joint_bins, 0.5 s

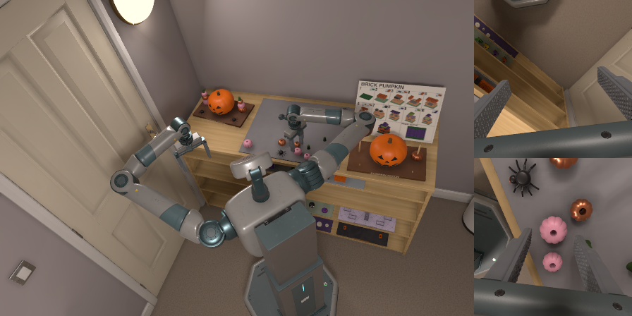R joints 58 75 -55 128 -94 98 36, 440 -415 76, 0 0 -100, 24 -97 0, 62. L joints 113 34 -87 112 -66 97 -100, 506 127 293, 0 0 -100, 0 100 0, 128. Torso joints 676. Base. Camera -650 233 1581, 62 -17 -76, -47 -86 -20

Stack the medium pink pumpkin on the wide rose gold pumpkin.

113 127 121 125 112 113 125 124 128 128 128 128 128 128 128 255 128 128 128 128
